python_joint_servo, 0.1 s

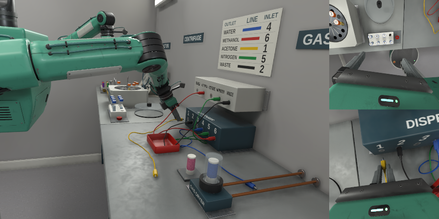R joints 100 -6 -115 70 -103 62 -97, 708 133 54, 50 0 -86, 0 -100 0, 14. L joints 127 80 -92 123 112 -109 33, 402 398 309, 10 -2 -99, -25 -97 0, 110. Torso joints 584. Base. Camera 316 -828 360, 31 92 -25, 95 -30 6
right.servo_j([1.738, -0.104, -2.014, 1.213, -1.801, 1.082, -1.686])
right.gripper.move(0.014)
left.servo_j([2.212, 1.389, -1.604, 2.150, 1.952, -1.910, 0.578])
left.gripper.move(0.110)
torso.move(0.584)
base.move(0.000, 0.000, 0.000)

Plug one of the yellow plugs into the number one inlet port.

right.servo_j([1.738, -0.103, -2.014, 1.214, -1.801, 1.082, -1.684])
right.gripper.move(0.000)
